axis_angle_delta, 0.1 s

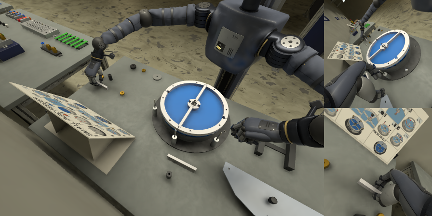R 705 -397 18, -1 1 -100, 94 35 0, 7, tips 15 35 124, 24 56 126, 6 56 126, -10 40 60, -21 39 55. L 441 350 173, 0 0 -100, -26 97 0, 32, tips 15 -23 124, 24 -70 125, 6 -70 125, -10 -40 66, -22 -40 59. Base. Camera 812 346 641, -38 -47 -80, -79 61 1

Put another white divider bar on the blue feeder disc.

right position: 0.0 0.1 2.3; gripper: 0.0; thumb: 0.2 2.1 -0.8; index: -0.3 -1.2 -0.4; middle: 0.0 -1.0 -0.5; ring: 0.0 0.1 -0.2; little: 0.0 0.0 -0.1
left position: 0.0 0.0 0.0; gripper: 3.2; thumb: 0.0 -0.1 0.0; index: 0.0 0.1 0.0; middle: 0.0 0.1 -0.1; ring: 0.0 0.0 0.0; little: 0.0 0.0 0.0
base: 0.0 0.0 0.0
